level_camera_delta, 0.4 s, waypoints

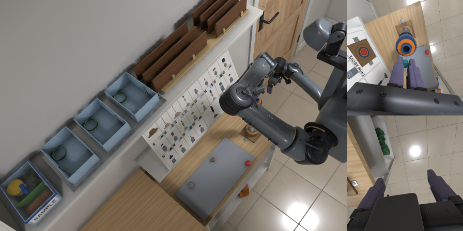R 386 1571 1103, 0 100 0, 68 0 73, 94. L 206 1278 848, 0 100 0, 30 1 -95, 13. Base. Camera 1694, -14 85 51, 99 16 0

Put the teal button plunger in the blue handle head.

R500500500 L515510506500500499487
